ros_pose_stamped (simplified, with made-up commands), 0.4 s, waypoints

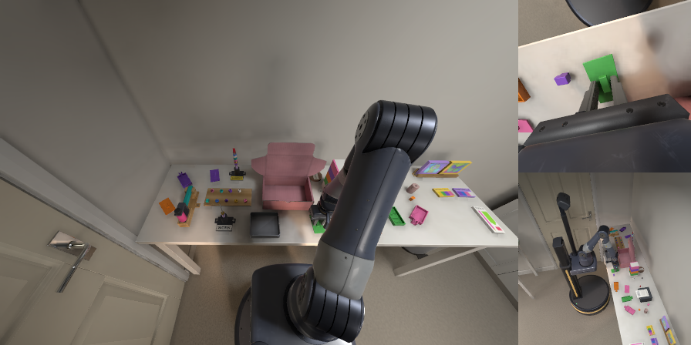R 363 -112 21, 0 0 -100, -7 100 0, 25. Base. Head 0 49. Camera 19 153 752, 66 0 -75, 0 -100 0
pose: {position: {x: 0.3634, y: -0.1120, z: 0.0214}, orientation: {x: -0.034, y: 0.999, z: 0.000, w: 0.000}}
gripper: {position: 0.0247}
base: {forward: 0.0000, left: 0.0000, turn_left: 0.000}
head: {pan: 0.001, tilt: 0.849}

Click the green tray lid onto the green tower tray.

pose: {position: {x: 0.3634, y: -0.1120, z: 0.0215}, orientation: {x: -0.034, y: 0.999, z: 0.000, w: 0.000}}
gripper: {position: 0.0000}
base: {forward: -0.0001, left: 0.0000, turn_left: 0.000}
head: {pan: 0.004, tilt: 0.850}
